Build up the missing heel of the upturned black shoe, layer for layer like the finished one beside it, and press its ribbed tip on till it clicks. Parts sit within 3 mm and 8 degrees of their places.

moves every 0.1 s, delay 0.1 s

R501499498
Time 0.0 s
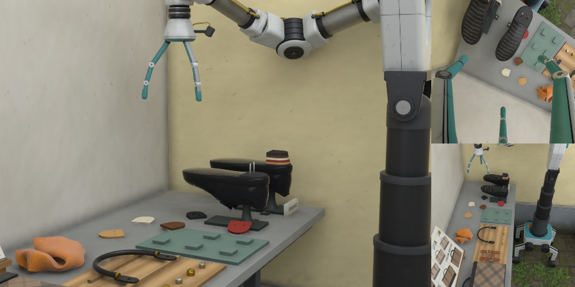C509 R474534676500600500453500412175t500404700i583548700m417548700e554496706

B500503501
B500509503
B500519506
R498499495 B499529509
B499538511
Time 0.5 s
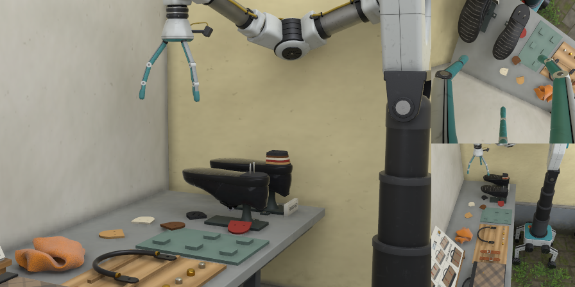C509 R472534671500600499454499411175t500404700i583548700m417548700e552496702

B499546514
B499553516
B498558518
B498562520
B498566521
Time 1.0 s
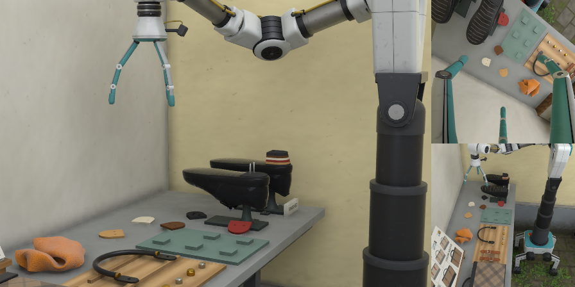C509 R456534637500600500459500409175t500404700i583548700m417548700e535496674

B498569522
B498571522
B498571522
B498570522
B498567521
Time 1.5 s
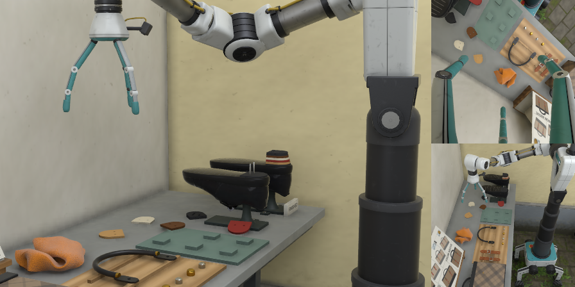C509 R438534591500600500466500406175t500404700i583548700m417548700e515496636

B498562520
B498557518
B499550516
B499543514
B499535511
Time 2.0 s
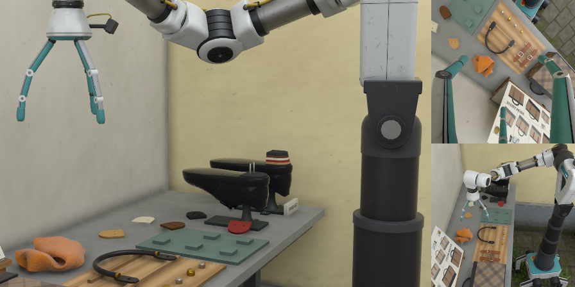C509 R426534552500600500473500404175t500404700i583548700m417548700e500496602

B499527508
B500517505
hold
hold
hold
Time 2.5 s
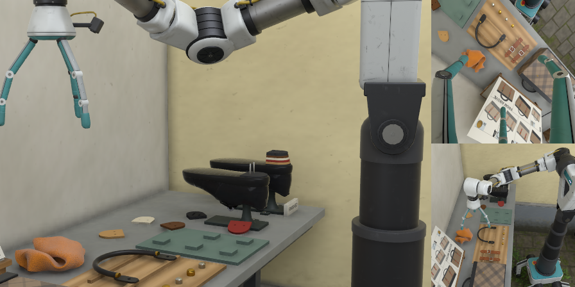C509 R423534539500600500475500403175t500404700i583548700m417548700e495496588

hold
hold
hold
hold
hold
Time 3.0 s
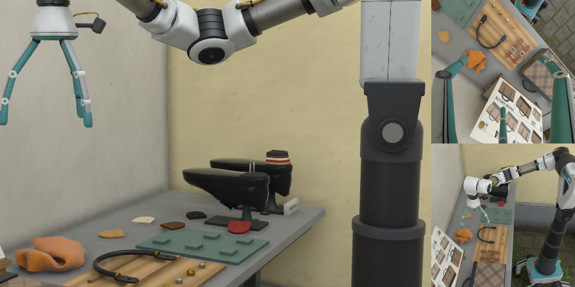C509 R424534541500600500475500403175t500404700i583548700m417548700e495496588

hold
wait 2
R501499500
R500500504501500500500
R497503514502499500500e501491513
R495507529503499500500e503483525
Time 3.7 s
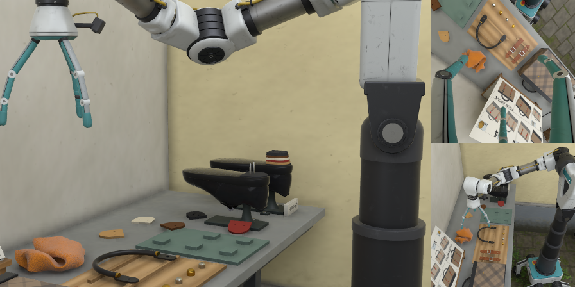C509 R423534540500600500475500403175t500404700i583548700m417548700e495496588

R493510547504499499500e506473538
R493512564504500499500e511467547
R494513581503501498500e516461553
R497512596502504498500e522457557
R503511608501506499500e529455560
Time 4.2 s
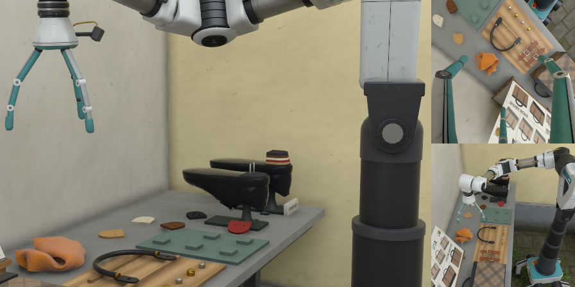C509 R421539561501600505476505403175t500404700i583548700m417548700e498486603

R509508614499509500500e535455559
R516505614498511501500e538459554
R521502609497512501500e541464547
R524501598497512502500e538469539
R523500581497511503500
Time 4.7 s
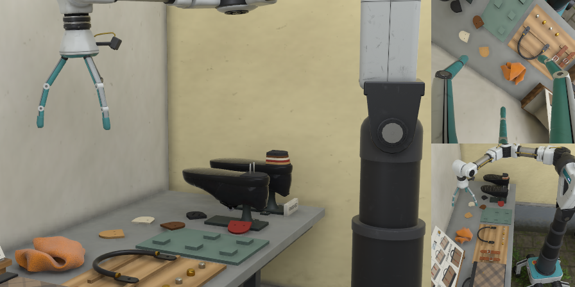C509 R424543608503600504464505407175t500404700i583548700m417548700e512468627

R520499561497509503500e527481523
R515498539498506502500e517487514
R508497520
hold
hold
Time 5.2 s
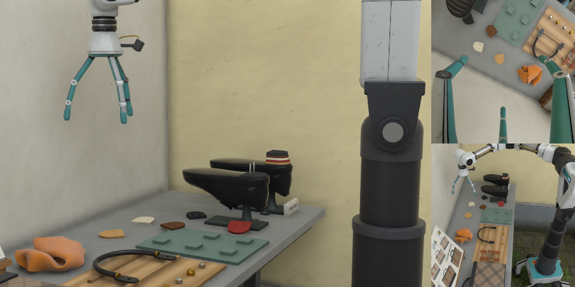C509 R432543633500600499453500412175t500404700i583548700m417548700e524460636

hold
R501499498
hold
R502499497
R502498496
hold
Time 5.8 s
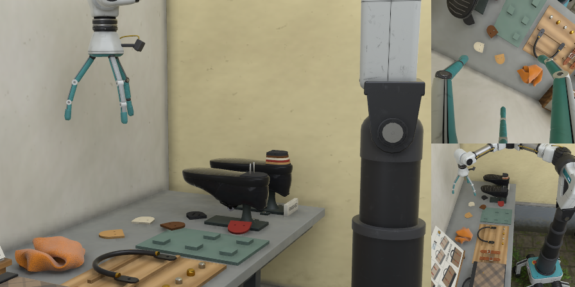C509 R432543633500600500453500412175t500404700i583548700m417548700e524460636

hold
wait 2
R501500498
R501506498e500527500
R501515498e501546500
R502526499e501562499
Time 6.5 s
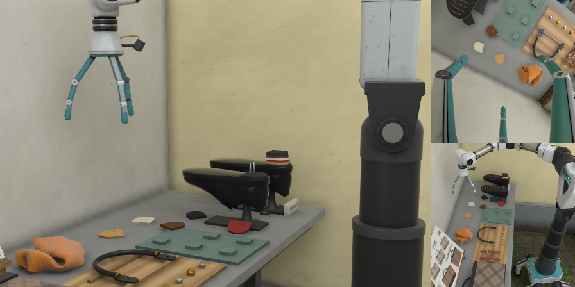C509 R432544632500600500453500412175t500404700i583548700m417548700e524461637

R501532500e500562497
R501532500e499557496
R501530499e499551496
R501529498e499549496
R501528498e498548496
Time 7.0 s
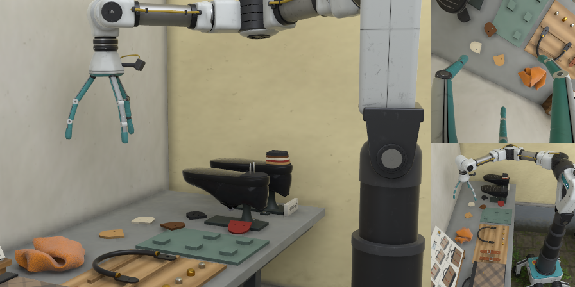C509 R432556633500600500453500412175t500404700i583548700m417548700e524485636

R501528498e498549495
R501524498e497547495
R501517499e497542494
Re497530494
hold
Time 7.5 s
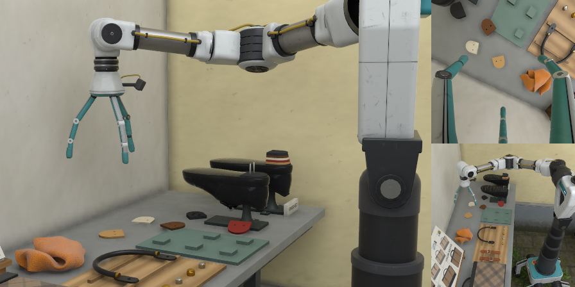C509 R432568633500600500453500412175t500404700i583548700m417548700e524505634

R501499498
hold
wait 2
R501499498
R500500497500501500500
R499503496500503500500e498496500
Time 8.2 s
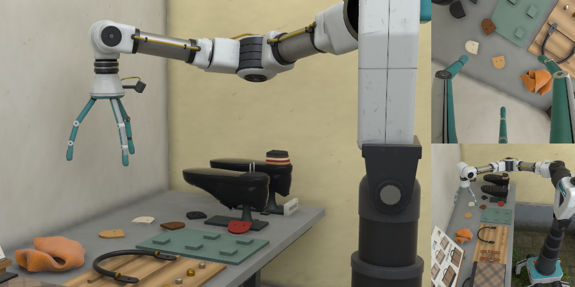C509 R432568633500600500453500412175t500404700i583548700m417548700e524508633

R497507494500506500500e497490501
R495512494500510500500e497483502
R495516494500514500500e496479502
R497519498500517500500e496478502
R499520503500520500500e497477502
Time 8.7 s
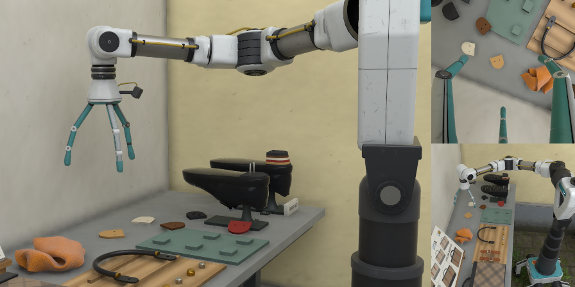C509 R430572631500600500445500417175t500404700i583548700m417548700e522504634

R502519508500521500500e497478502
R504517512500522501500e498478503
R505514514500520501500e501480503
R505511514500517501500e501484502
R504507511500512501500e500490501
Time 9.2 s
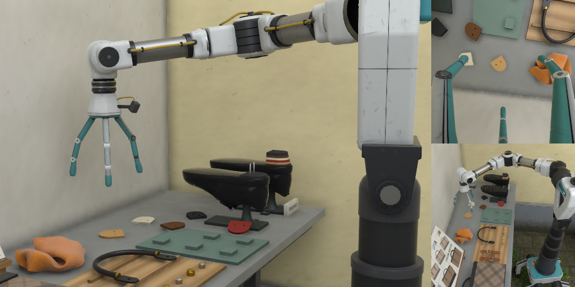C509 R430581634500600500423500437175t500404700i583548700m417548700e522494635

R503503506e498496500
R502500502e497497499
Re498500499
hold
hold
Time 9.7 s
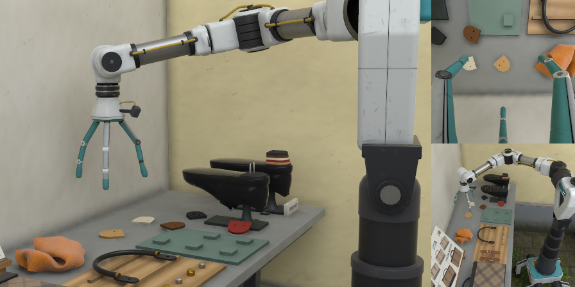C509 R431583638500600500416500445175t500404700i583548700m417548700e522491636

R501503498500501500500t500504500i497498500m503498500
R501508498500503500500t500509500i492495500m508495500
R501514498500505500500t500512500i490494500m510494500
R501517499501507500500t500511500i490495500m510495500
R501521499501509500500t500511500i490495500m510495500
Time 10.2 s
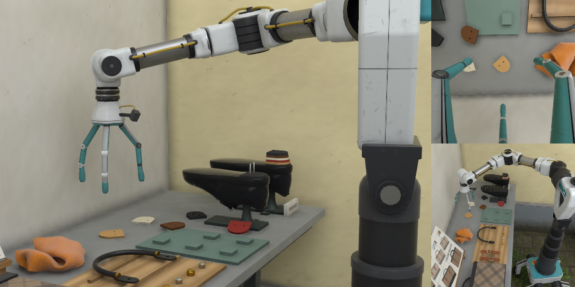C509 R431586637500600499414499448156t500416700i573542700m427542700e522492635

R501524499500511500500t500511500i491495500m509495500
R501526499500512500500t500511500i491494500m509494500
R501527498500512500500t500511500i491494500m509494500
R501526498500512500500t500511500i490494500m510494500
R501525498501511500500t500511500i490495500m510495500
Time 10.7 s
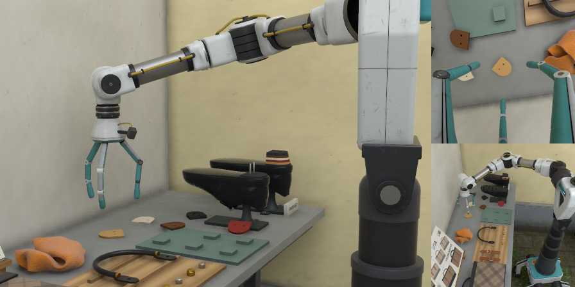C509 R431597638500600500407500462119t500435700i558533700m442533700e520497634

R501521499501510500500t500511500i490495500m510495500
R501519499501508500500t500511500i490494500m510494500
R501514499500506501500t500512500i490494500m510494500e494507495
R502511499500504500500t500501500i499499500m501499500
R502506499t500511498i487492498m513492498
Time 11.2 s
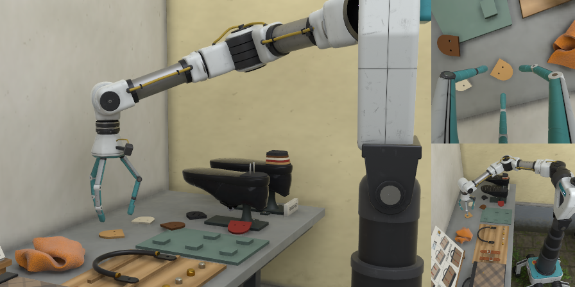C509 R431606638500600500403500474082t500454700i542524700m458524700e519502631

Rt500503500i498499500m502499500
Ri498499500m502499500
Rt500498501i502501501m498501501
hold
Rt500501500
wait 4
R501498499
hold
hold
R500511499500500501500
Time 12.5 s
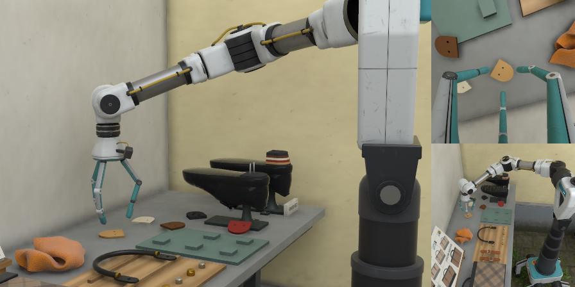C509 R431607638501600500403501476073t500457700i537521700m463521700e518502631

R500524499
R501530499500501501500
R500524499
R501514499
hold
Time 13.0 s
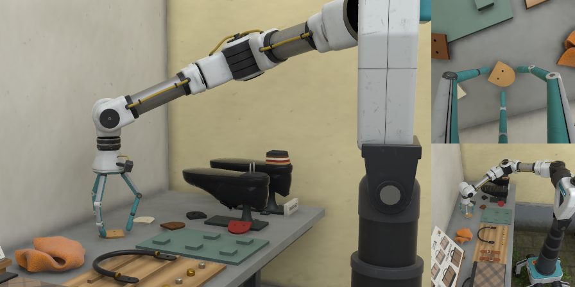C509 R431616638500600500403500476073t500457700i537521700m463521700e517507628

hold
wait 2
Rt500506500i495497500m505497500
Rt500511500i490494500m510494500
Rt500512500i489494500m511494500
Rt500513500i489494500m511494500
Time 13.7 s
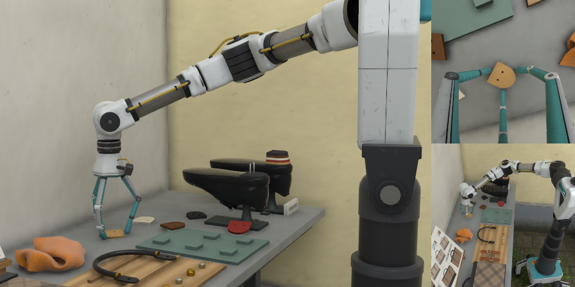C509 R431617638499600500403499476061t500464700i532518700m468518700e517508628

Rt500504499i495497499m505497499
Rt500506498i490494497m510494497
hold
Rt500508498i489494497m510494497
Rt500506499i490495498m509495498
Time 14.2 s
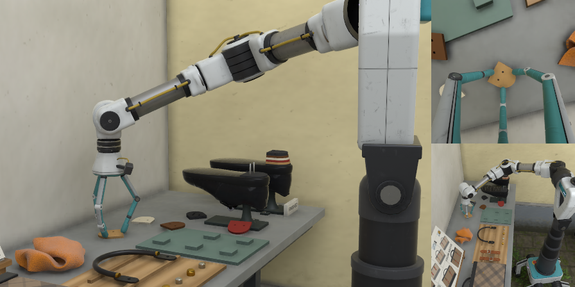C509 R431617638499600500403499476047t500471699i527515699m474514699e517508628

Rt500507498i489494497m511494497
Rt500508498i487493497m513494497
Rt500510498i486492497m514493497
R502499499500499500500t500511498i484492496m515492496
R504493499500498500500t500512497i483491495m517491495
R508484500500494500500t500513497i482490495m518490495
R522474501500484500500t500514496i480489494m520489494
R538467503501472500500t500515496i479488493m521488493e538476534
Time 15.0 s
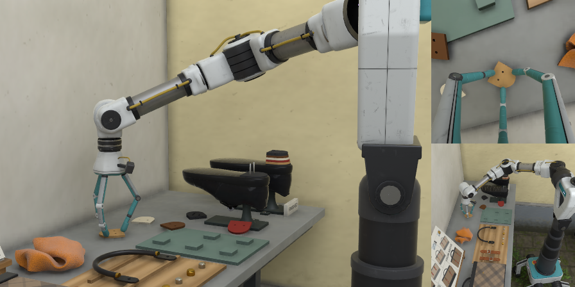C509 R432616638499600500403499474047t500472699i527515699m474515699e518507629

R551464504501462500500e549473539
R557464505500455500500e554474537
R557466505500452500500
R556468505500450499500
R554469504500450499500
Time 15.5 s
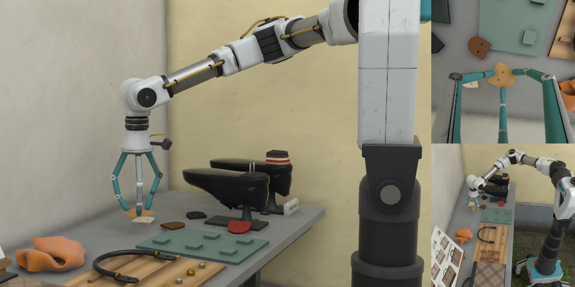C509 R450602640498600501429499429047t500472698i527515699m474515699e538497644

R553470505500450499500
R552471505500451499500
R552471505500450499500
R552471505500450499500
R553471505500450499500
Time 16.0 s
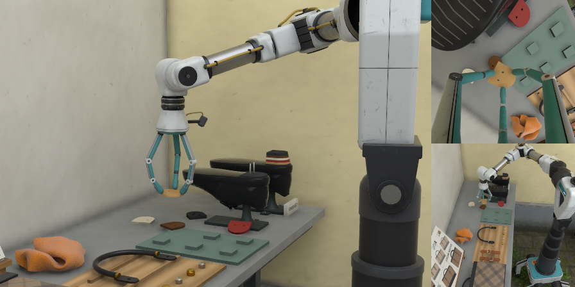C509 R472590642498600500494500400046t500472698i527515699m474515699e562491652

R554471506500450500500
R556470506501450500500
R559470507501451499500
R560470507501453499500
R554473507500460499500
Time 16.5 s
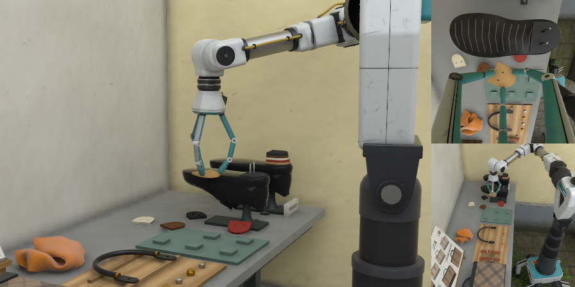C509 R495578645498600500561501421047t500472698i527515699m474515699e587488653

R544477505500469499500e547500490
R528485503500481499500e529502492
R513492501500490499500
R504497499
hold
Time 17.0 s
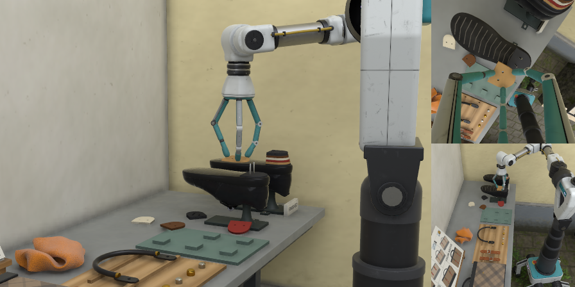C509 R512570648499600500588501453047t500472698i527515699m474515699e604487650

hold
hold
hold
R510499505
R519499511
R527499516
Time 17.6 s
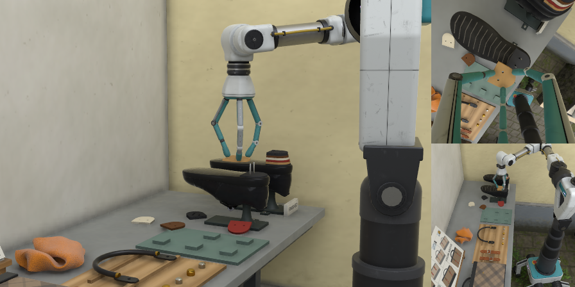C509 R512570648499600500589501454047t500472698i527515699m474515699e604487650

R529500517500500499500
R524501514
R517503511
R510505505
R505507502
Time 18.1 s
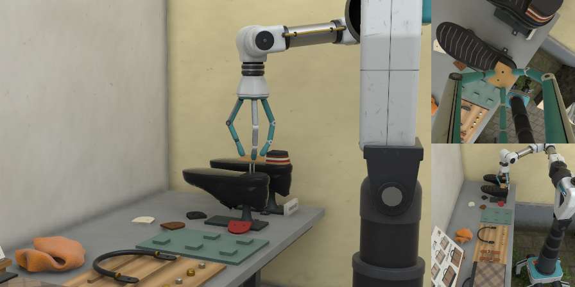C509 R522571654500600500589500454047t500472698i527515699m474515699e613487647

R502508500
R501508499
hold
hold
hold
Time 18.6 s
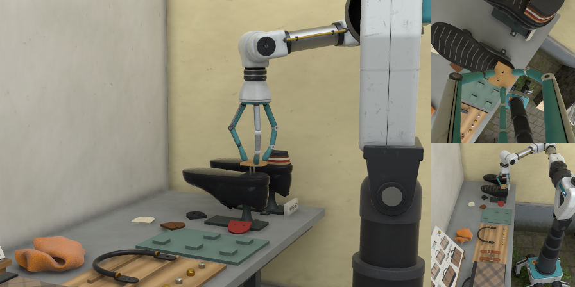C509 R524575656500600500589500454046t500472698i526515699m474515699e614487647

hold
R501506499
R501513499
R501517499
R501515499
R501510499
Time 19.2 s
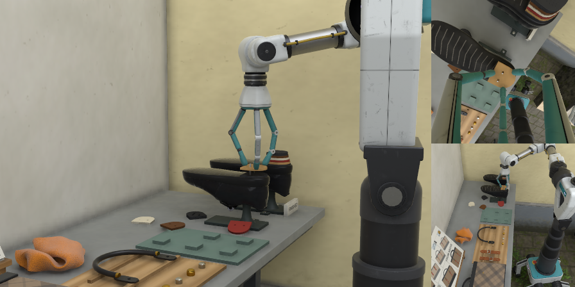C509 R524578656500600500589500454046t500472698i526515699m474515699e613487647

hold
hold
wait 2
Rt500508499i485492497m515492497
Rt500480505i513508505m487508505
Rt500444504i545526504m455527504
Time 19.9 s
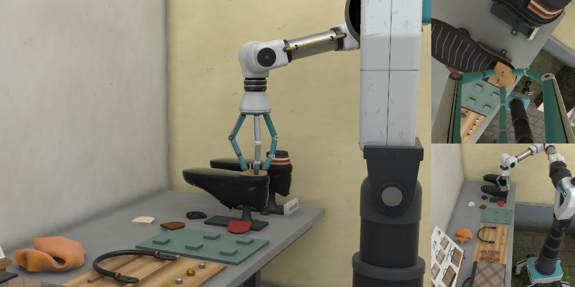C509 R524581656500600500589500454046t500472698i526515699m474515699e613487648

Rt500434499i557533499m444533499
Rt500459495i540523494m460523494
hold
Ri504502499m496502499
hold
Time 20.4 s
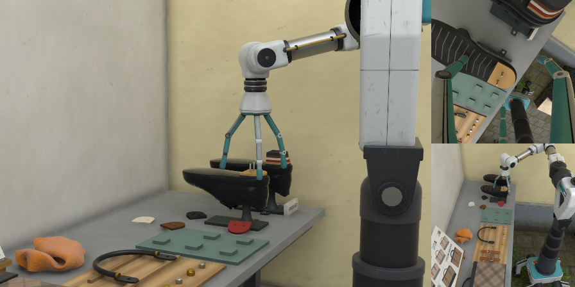C509 R524581656500600500589500454175t500404700i583548699m417548699e613487648

R500496498
R500492498
R497486493500499500500
R492481485499497501500
R484480474499495501500
R476482463498493501500
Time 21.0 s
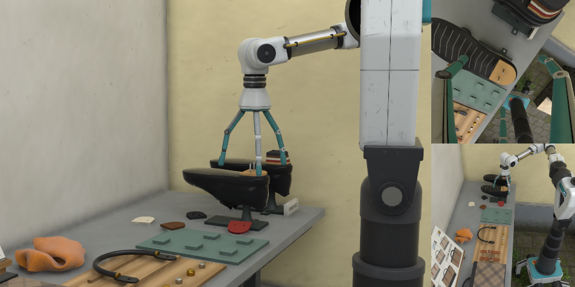C509 R523578654500600500589500455175t500404699i584548699m416548700e613486648

R470488456498491501500
R466494453498491502500
R464503454498490502500
R463511456498489502500
R463521463498489502500e458504509
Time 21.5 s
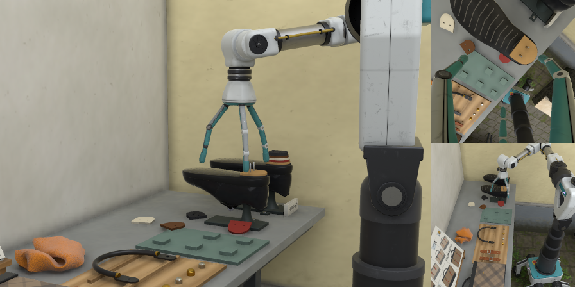C509 R510574637498600497594501465175t500404699i584548699m416548700e601487651

R465531470498489503500e459504507
R469540480498489503500e462504504
R473547489498489503500e466507502
R478551499498490503500e471508501
R483553506498491503500
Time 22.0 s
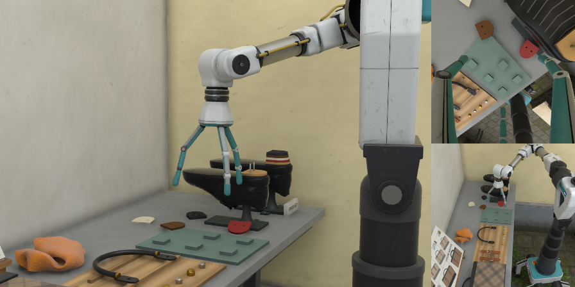C509 R495587626496600494598503481175t500404699i584548700m416548700e583489654

R488548510499492503500
R492540510499494503500
R496527508500496502500
R498514504
hold
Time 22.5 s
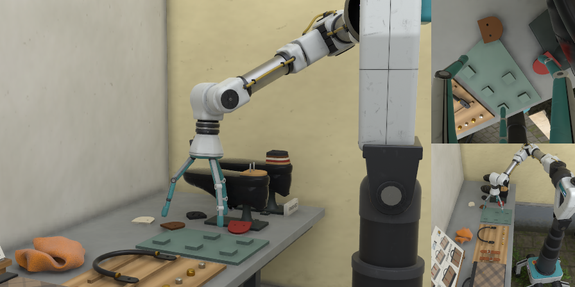C509 R490607629494599491600505492175t500404699i584548700m416548700e574493654

hold
hold
hold
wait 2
R504503504
R508508509
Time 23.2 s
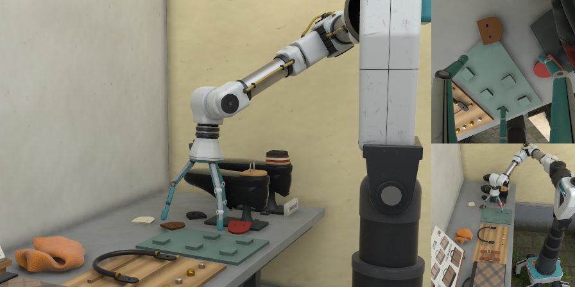C509 R489608630494599491600506492175t500404699i584548700m416548700e574493653

R508513509
R506515506
R502514502
R502512499
R504507496
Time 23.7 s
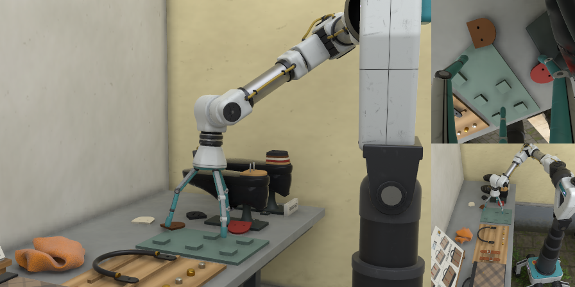C509 R491614633494599491600505492175t500404699i584548700m416548700e574495653

R509502493
R514497489
R518494486
R520494483
R522496482
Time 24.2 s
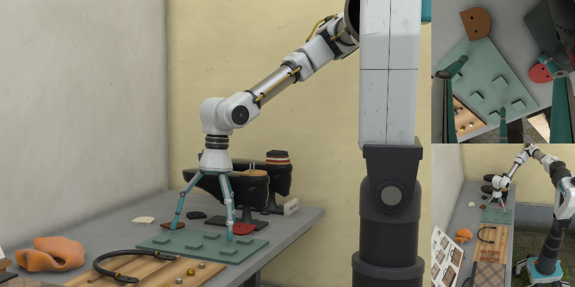C509 R496614629494599491600506492175t500404699i584548700m416548700e577495653

R522499482
R522502482
R521503483i497501500
R520501484i499500500
R515492488
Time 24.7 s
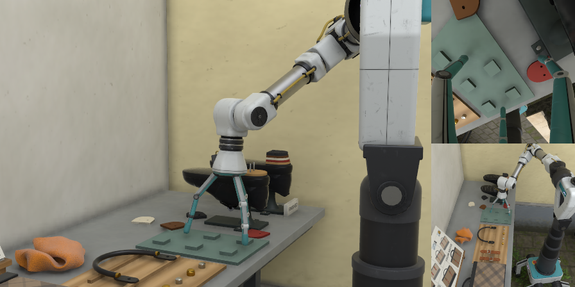C509 R504615623494599492600506492175t500404699i583548699m416548700e583495653

R508484493
R503484496
R501489498
hold
hold
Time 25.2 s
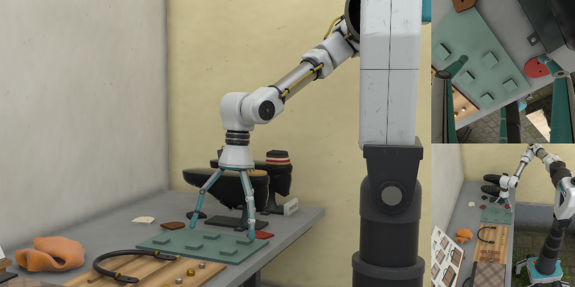C509 R507611620494599491600506492175t500404699i584548699m416548700e587493653

hold
R503497499500510499500t500503500i497498500m503499500
R507495498500521498500t500509500i492495500m507496500
R511494498499533497500t500512500i489494500m510494500
R513494497499540496500t500512500i490494500m510494500
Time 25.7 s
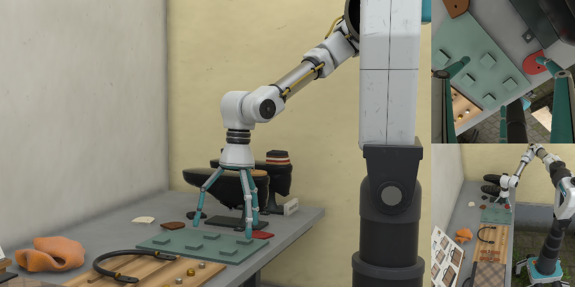C509 R508610621494599492598504479165t500411700i577544700m422545700e588493653

R513495498499544495500t500512500i490494500m510494500
R513496497500546495500t500512500i490494500m510495500
R512496498500546496500t500511500i490494500m510495500
R512497499500547496500t500512500i490494500m510494500
R512497501500547496500t500512500i489494500m510494500
